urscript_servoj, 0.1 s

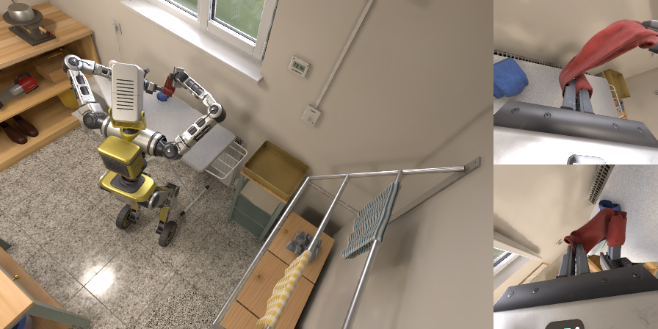R joints 128 31 -104 101 -82 38 142, 513 24 1142, 56 61 -55, -62 -13 -77, 5. L joints -40 136 37 120 156 0 174, 486 70 1032, 53 -72 -44, -52 -69 51, 4. Torso joints 330. Base. Camera -681 -676 2195, 60 6 -80, 33 -93 18
servoj([2.2354, 0.5426, -1.8216, 1.7563, -1.4298, 0.6690, 2.4722]) # right
rq_move(245) # right
servoj([-0.7002, 2.3712, 0.6515, 2.0921, 2.7173, -0.0035, 3.0297]) # left
rq_move(246) # left
set_torso([0.330])
set_base([0.000, 0.000, 0.0000])

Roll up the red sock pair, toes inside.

servoj([2.2738, 0.6131, -1.8410, 1.8699, -1.4269, 0.6774, 2.5041]) # right
rq_move(254) # right
servoj([-0.7016, 2.3715, 0.6500, 2.0910, 2.7214, -0.0049, 3.0271]) # left
rq_move(255) # left
set_torso([0.331])
set_base([0.000, 0.000, -0.0001])
